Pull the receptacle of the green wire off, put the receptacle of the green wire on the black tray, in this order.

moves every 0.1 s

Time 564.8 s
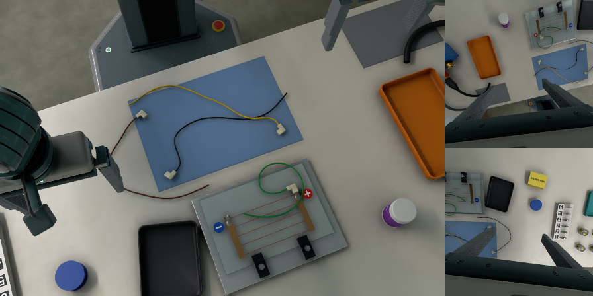C571 R445672290500600500403500476128e370616328 L561657350500600500403500476128e617603412

R499499501 L499499501500500500460
L497503496500500500460
L494509488500499500460
L489518477500499500460
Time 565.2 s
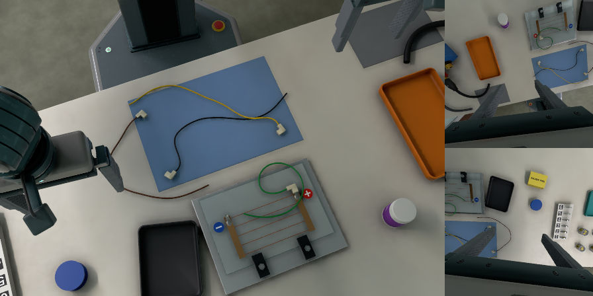C571 R445672290500600500403500476128e370616328 L560658348500600501403500475071e617603411

L484528465500498500460
L480535457500497500463
L478539451499497500500
R500499501 L477541449499497500500
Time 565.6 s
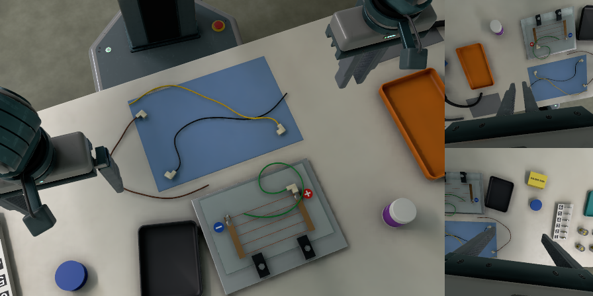C571 R445672290500600500403500476128e370616328 L555668336500600501404500473019e611607400

L476541448499497500500e470518455
L476542448499497499500
L476541447498497499500
L477542448498497499500
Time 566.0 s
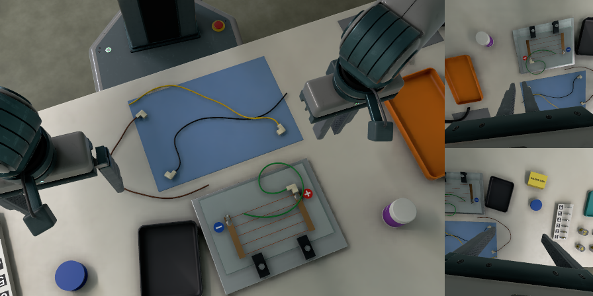C571 R445672290500600500403500476128e370616328 L547682319500600501405500470019e600613385

L477542448498497500500
L479543453499497500500
L482543460499497500500
L487540471
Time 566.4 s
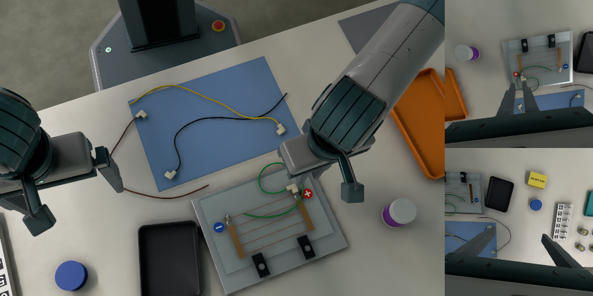C571 R445672289500600500403500476128e370616328 L539697302500600502406500466019e588621373

L493534483
L497524492
L499513498
hold
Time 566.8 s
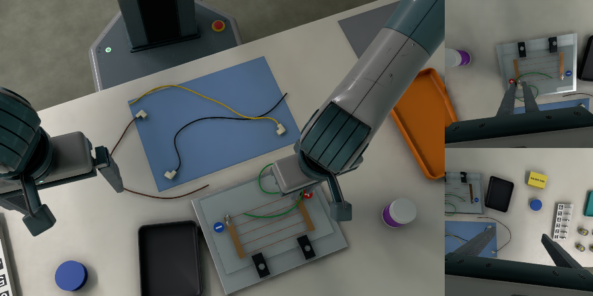C571 R445672290500600500403500476128e370616328 L538705299500600501406500466019e584626370

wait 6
L500498502
hold
hold
hold
L501504502
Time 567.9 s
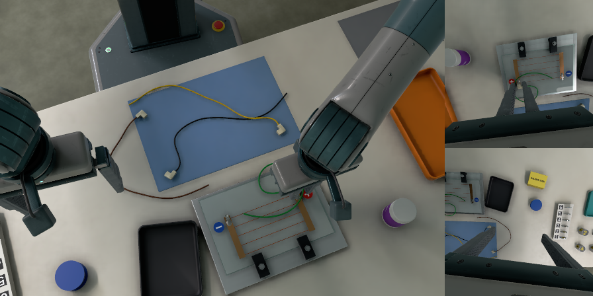C571 R445672290500600500403500476128e370616328 L538705299500600500406500466019e584627370

L501509502
L501514502
L501515501
L501515501499501500500
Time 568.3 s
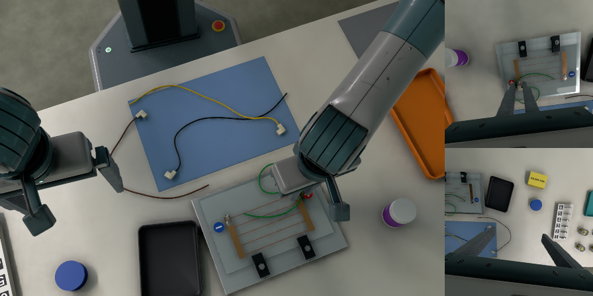C571 R445672290500600500403500476128e370616328 L538709300500600500406500466019e584629370

L501513501
L501509501
hold
hold
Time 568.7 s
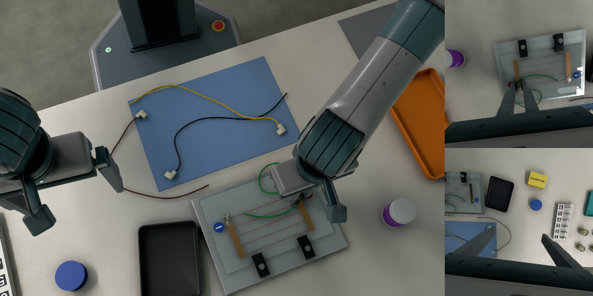C571 R445672290500600500403500476128e370616328 L538713299500600500406500467019e584631371

hold
hold
L500499502500500500481
hold
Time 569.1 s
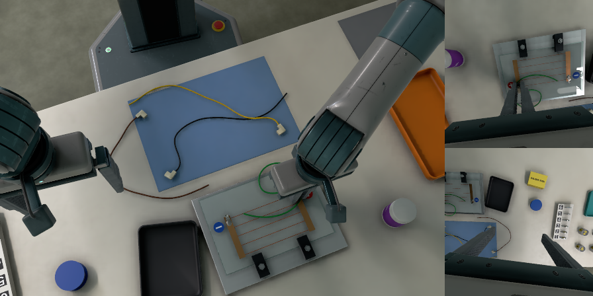C571 R445672290500600500403500476128e370616328 L538713299500600499406500467009e584631371

L501499502
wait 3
L500499503
L500499504
L499499505501500500500
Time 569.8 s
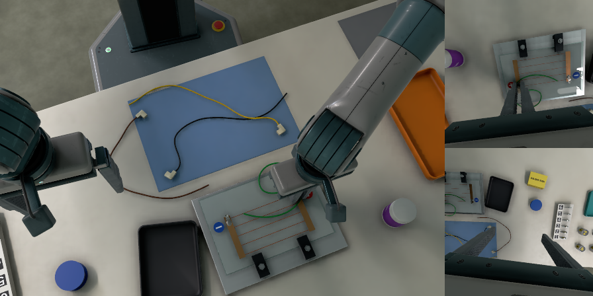C571 R445672289500600500403500476128e370616328 L538713299500600499406500467009e584631371

L499499507
L498499509
L497499510502500501500
L497499513
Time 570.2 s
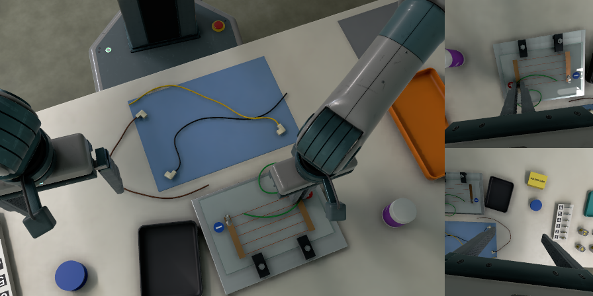C571 R445673289500600500403500476128e370616328 L538713299500600498406500466009e585630371

L496499515
L495499516
L495499517
L496499513503500500500
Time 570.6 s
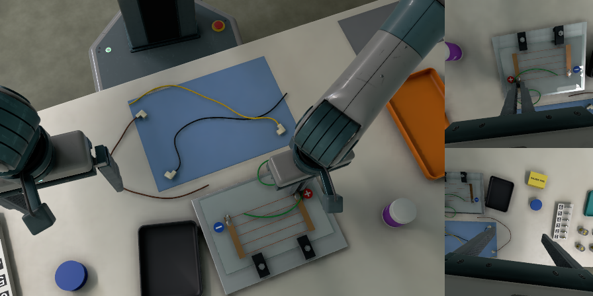C571 R445672290500600500403500476128e370616328 L537712304499600500406500466009e586631372

hold
L499500502
hold
R500499501 L500499501
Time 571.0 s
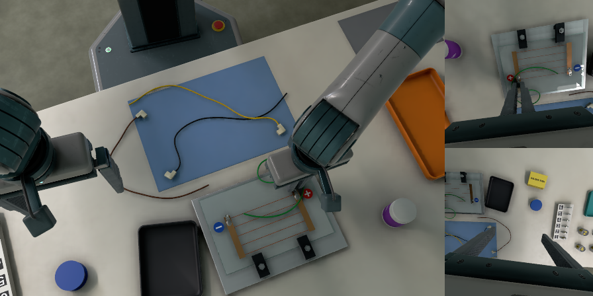C571 R445672289500600500403500476128e370616328 L537713304500600501406500466009e586631372

hold
R499498502 L500497501
R492499502 L500489501
R482499502 L499477500
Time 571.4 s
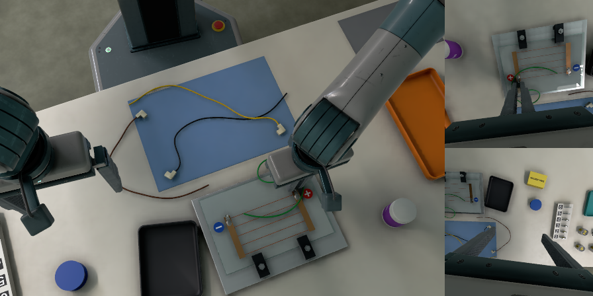C571 R445672290500600500403500476128e369616328 L537712304500600501406500466009e586630372

R469499502 L496461499499501500500
R459499502 L493447497499502500500e496470495
R454499503 L490437496499503500500
R454499503 L488432493499503500500
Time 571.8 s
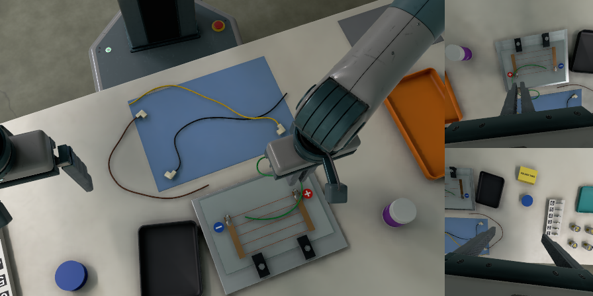C571 R432672290500600500403500476128e360616332 L535695303500600500405500468009e586622372

R461499503 L485432491499503500500
R470499502 L480434488499504500500
R482499502 L472443482498507499500
R491499501 L462454475497511499500
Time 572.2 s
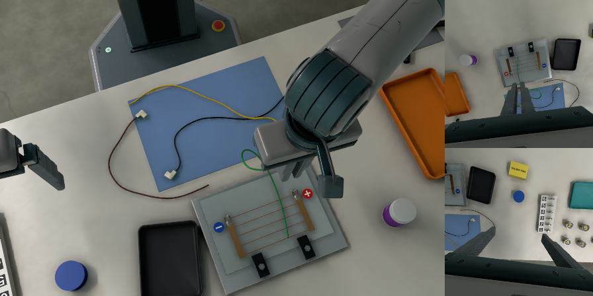C571 R422672291500600500403500476128e351617336 L527675298500600498404499474009e581611369

L453471469495514499500
L446485464494516500500
L442496462493517500500
L441501461493517500500
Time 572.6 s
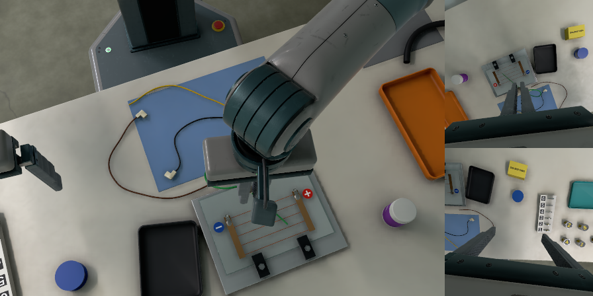C571 R422672290500600500403500476128e351617336 L510670287499600493400499491009e565607360

L441504461492517499500
L442508461492517499500
L446516463492517499500
L451525467493516500500
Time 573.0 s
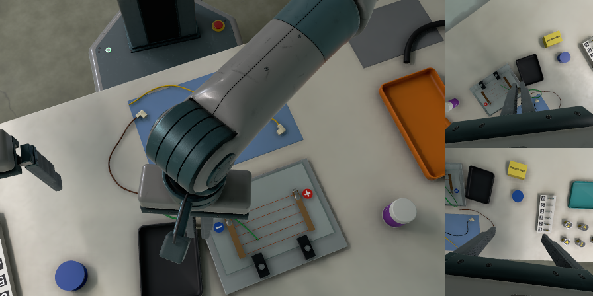C571 R422672291500600500403500476128e351617336 L493672276498599487400499508009e545610353

L460535473494512500500
L469543479
L480549486
L487553491
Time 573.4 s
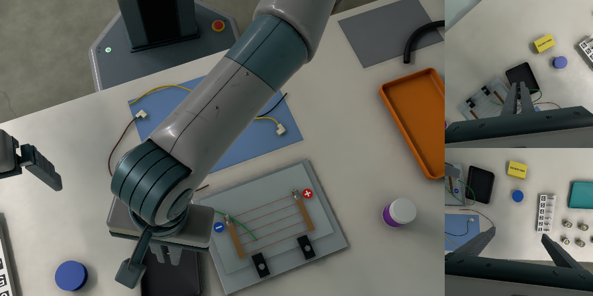C571 R422672291500600500403500476128e351617336 L481685268497599483402500518009e531618351

L491555494
L493554496
L495546497
L496535499
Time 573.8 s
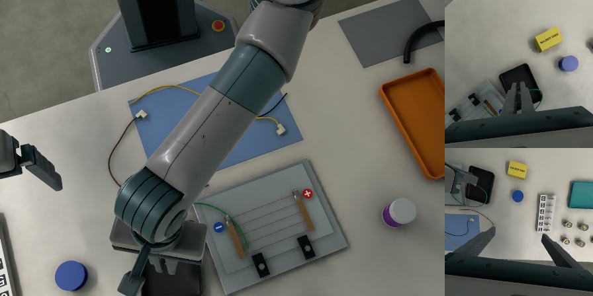C571 R422672291500600500403500476128e351617336 L478704266497598483402500518009e525628350

L498520500
L500509501
hold
hold
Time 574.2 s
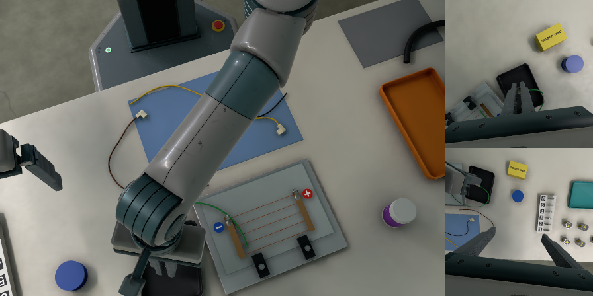C571 R422672291500600500403500476128e351617336 L478708265497598482402500518009e523631351

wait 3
R501498502
R501498503
hold
hold
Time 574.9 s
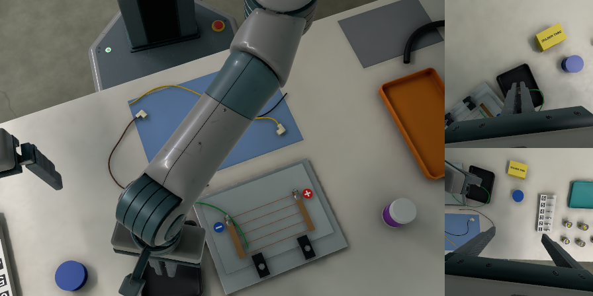C571 R422672291500600500403500476128e351617336 L478708265497598483402500518009e523631351

hold
L504504501
L507509500
L509514500500499500500
L508514500
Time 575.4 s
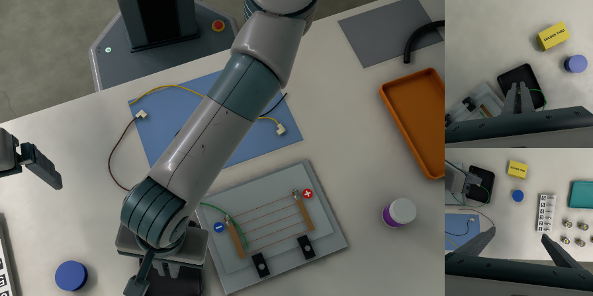C571 R422672291500600500403500476128e351617336 L479710265497598483402500518009e523633351

L505513501
L503511502
L501507502
L501504502
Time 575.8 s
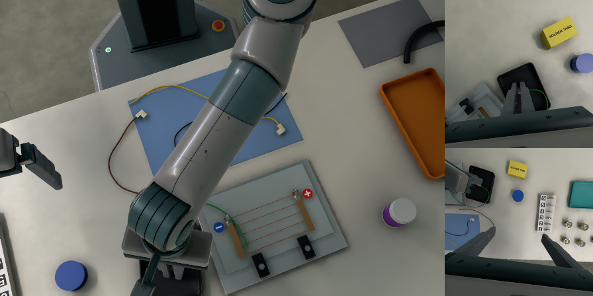C571 R422672291500600500403500476128e351617336 L480714264497598483402500518009e523635351

hold
hold
hold
L501499502500500500515
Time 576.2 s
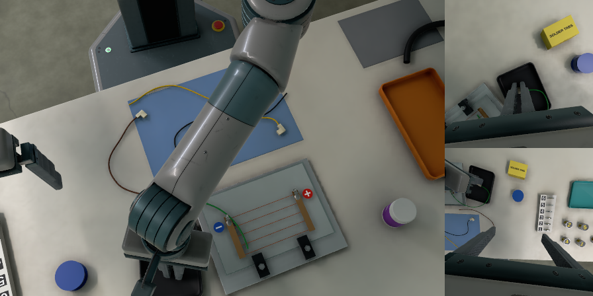C571 R422672291500600500403500476128e351617336 L480715264497598483402500518009e523635351

hold
hold
hold
L501497502
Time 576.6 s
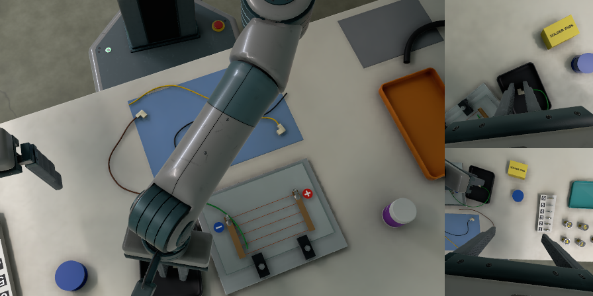C571 R422672291500600500403500476128e351617336 L480715264497598483402500518024e522635351

L501490503
L501483503
L501475504
L501471504
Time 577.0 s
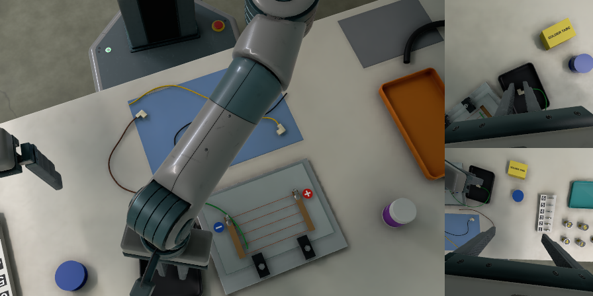C571 R422672291500600500403500476128e351617336 L480712265497598483402500517024e524633351

L501463505
L501458505
L501453506
L501453506
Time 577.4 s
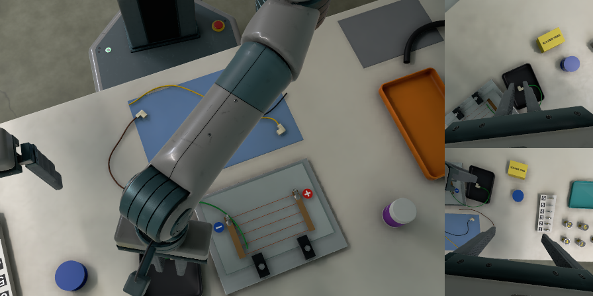C571 R422672291500600500403500476128e351617336 L480701265497598482402500517024e527626350

L502459505
L501469505
L501480504
hold
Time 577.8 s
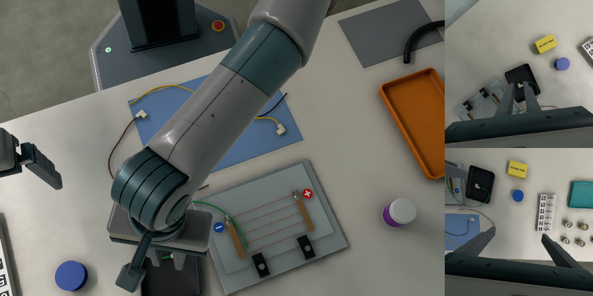C571 R422672291500600500403500476128e351617336 L481689267497598483402500517024e529619350

hold
hold
hold
hold
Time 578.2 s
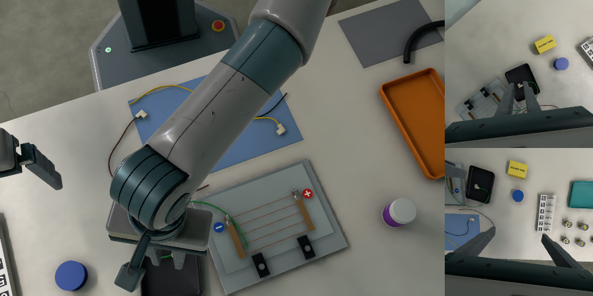C571 R422672291500600500403500476128e351617336 L481687267497598483402500517024e529619350

hold
hold
hold
hold
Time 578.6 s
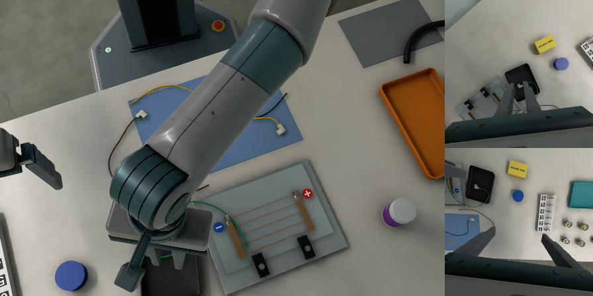C571 R422672291500600500403500476128e351617336 L481687267497598483402500518024e529619350

hold
hold
hold
hold
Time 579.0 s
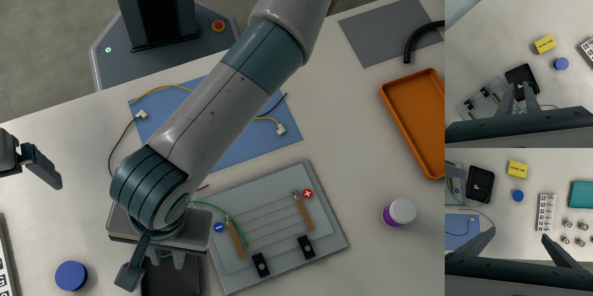C571 R422672291500600500403500476128e351617336 L481687267497598483402500518024e529619351

hold
hold
hold
hold
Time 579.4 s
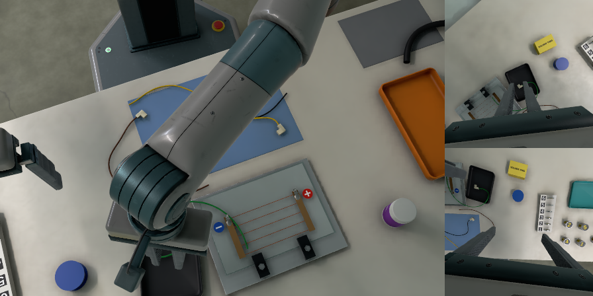C571 R422672291500600500403500476128e351617336 L481687267497598483402500518024e529619351

hold
hold
hold
hold
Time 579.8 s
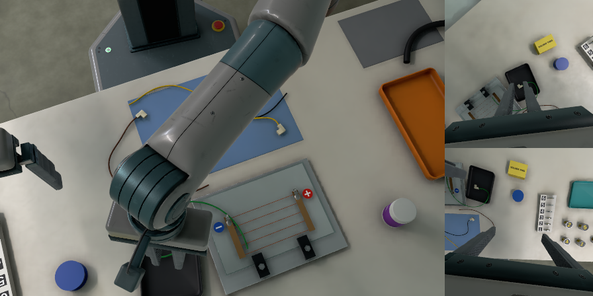C571 R422672291500600500403500476128e351617336 L481687267497598483402500518024e529619351

done
